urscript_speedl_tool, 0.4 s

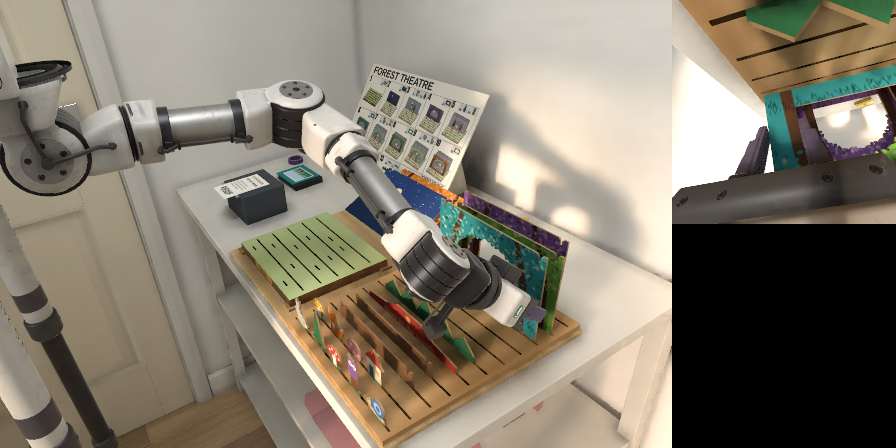R 232 504 588, 66 64 40, -50 -2 87, 39. Base. Camera 591, -5 50 86, 100 9 0

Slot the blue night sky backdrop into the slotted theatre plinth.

speedl(in_tool([0.004, -0.001, 0.008, 0.00, 0.00, 0.00]), a=5)
rq_move(187)
set_base([0.000, 0.000, 0.000])
